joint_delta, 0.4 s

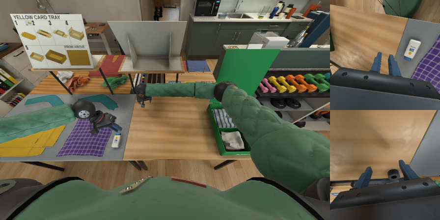R joints 68 13 -95 90 49 -73 69, 763 174 62, 33 8 -94, -25 97 0, 76. L joints 33 80 -58 140 80 -59 54, 442 282 180, 0 -43 -90, 0 90 -43, 20. Torso joints 831. Base. Head 0 52. Camera 138 7 763, 61 0 -79, 0 -100 0

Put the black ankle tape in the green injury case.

R496451507400511530457500 L500500500501499500501500 B500500500 E500499
